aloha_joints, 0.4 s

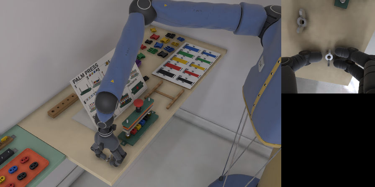R joints 98 3 -120 84 -61 10 14, 779 126 2, 0 0 -100, -92 38 0, 25, tips 0 -24 159, 15 23 160, -15 23 160. Torso joints 694. Camera 604 997 1156, 3 -76 -65, -100 -3 0
[1.704, 0.049, -2.092, 1.465, -1.070, 0.180, 0.251, 0.17, 0.000, -0.024, 0.159, 0.015, 0.023, 0.160, -0.015, 0.023, 0.160, 0.694]

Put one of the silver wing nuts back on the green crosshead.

[1.702, 0.050, -2.092, 1.465, -1.069, 0.179, 0.250, 0.08, 0.000, -0.019, 0.158, 0.015, 0.015, 0.160, -0.015, 0.015, 0.160, 0.694]
